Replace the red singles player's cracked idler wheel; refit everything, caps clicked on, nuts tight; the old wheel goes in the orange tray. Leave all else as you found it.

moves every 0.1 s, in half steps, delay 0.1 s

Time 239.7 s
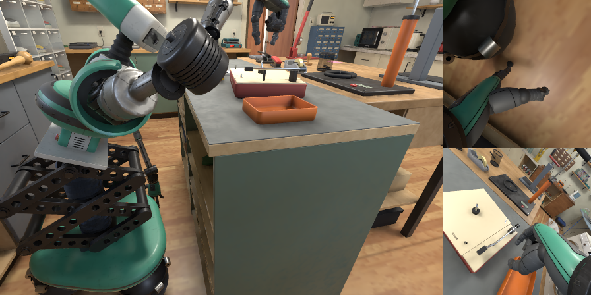C528 R530505425500600500591500541022t515521625i515572626m507544574r490540566l479539559e488511352 L398734534507570571507429570096t586471601i534355594m505343598r478354596l464422611e379603529

Lt498502502l502506499
Lt497501502m499511512l501506499
Lt497501502m498519518l501503499
Lt497501502m499520517
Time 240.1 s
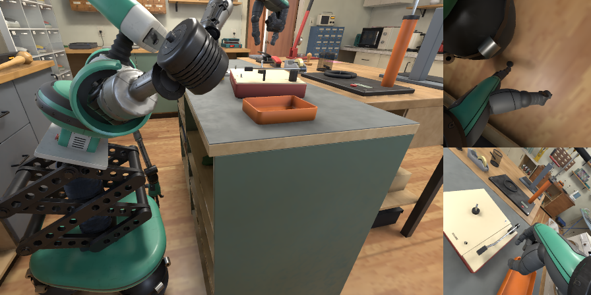C528 R530505425500600500591500541022t515521625i515572626m507544574r490540566l479539559e488511352 L398734534507570571507429570096t584476603i534355594m505346601r478354596l466430609e379603529

Lt497501503m499516511
Lt497501503m500513507
Lt497501502m500511504
Lt497501502m500507502
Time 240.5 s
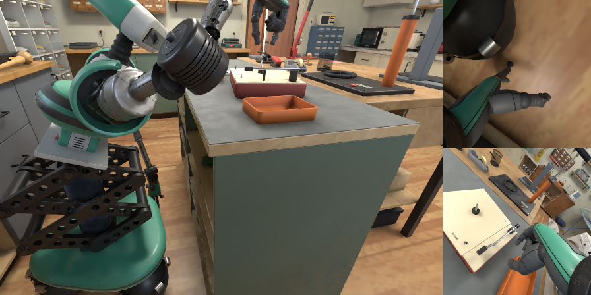C528 R530505425500600500591500541022t515521625i515572626m507544574r490540566l479539559e488511352 L398734534507570571507429570096t580478606i534355594m504369620r478354596l466431609e379603529

Lt497501502
Lt497501502
Lt497501502
Lt496500502
